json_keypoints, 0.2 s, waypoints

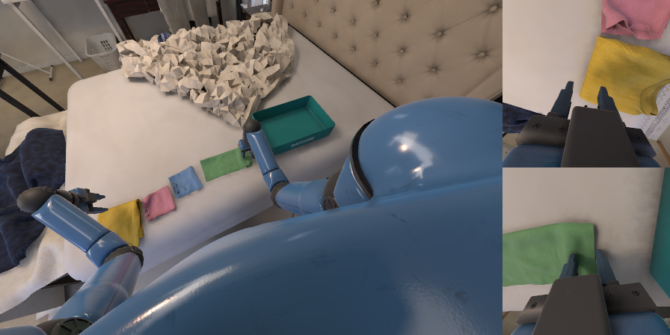R 550 -237 31, 10 9 -99, -7 -99 -10, 36. L 555 446 111, 21 -7 -97, -98 3 -22, 48. Base. Camera 88 -29 809, 42 -22 -88, -45 -89 0
{"right": {"points": [538.4, -247.3, 149.6, 551.8, -208.8, 33.4, 548.0, -264.4, 28.0]}, "left": {"points": [529.2, 454.7, 227.6, 521.7, 447.2, 103.3, 587.9, 445.3, 118.0]}, "base": [0.0, 0.0, 0.000]}

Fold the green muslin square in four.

{"right": {"points": [536.9, -250.6, 141.4, 550.8, -210.6, 25.7, 547.1, -266.1, 19.6]}, "left": {"points": [528.4, 454.3, 227.6, 520.9, 446.9, 103.4, 587.1, 445.0, 118.0]}, "base": [0.1, 0.3, -0.001]}
